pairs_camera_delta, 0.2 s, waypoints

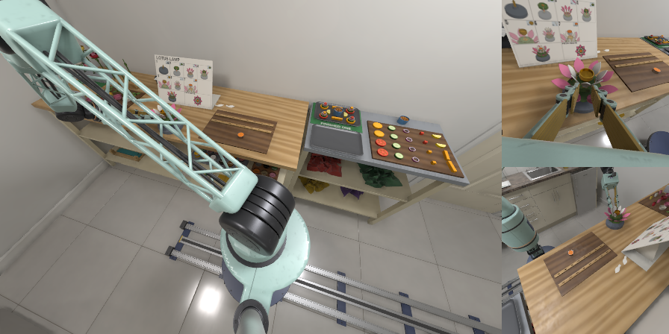R -574 -294 976, 55 -15 82, 75 53 -40, 32. Base. Camera 745, 0 -58 -81

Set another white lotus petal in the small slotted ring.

position x=-6 y=-3 z=-28 | base forward=+0 left=+0 turn_left=+0.0
